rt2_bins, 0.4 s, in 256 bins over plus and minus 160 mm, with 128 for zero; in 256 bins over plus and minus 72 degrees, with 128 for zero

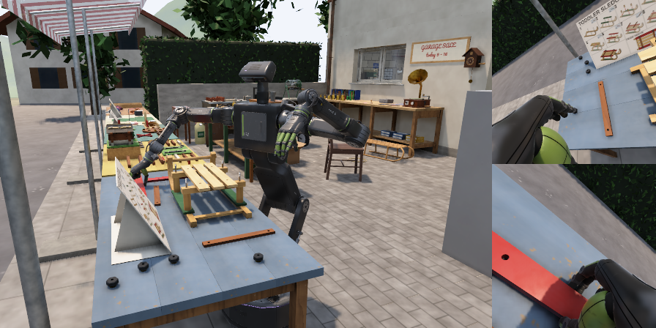R 472 -501 16, 1 -1 -100, 87 -49 1, 39, tips 15 19 124, 23 74 125, 6 74 125, -10 40 61, -21 39 55. L 383 384 311, 0 0 -100, -100 9 0, 96, tips 15 12 123, 21 -106 124, 4 -106 125, -13 -107 122, -28 -104 102. Base. Camera 1470 1064 592, -75 -61 -25, -63 78 0

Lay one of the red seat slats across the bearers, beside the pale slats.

0 128 130 184 128 128 128 190 128 128 128 128 128 128 128 127 128 128 129 125 127 129 126 128 127 128 128 128 128 0 128 128 128 128 128 128 128 128 128 128 128 128 128 128 128 128 128 128
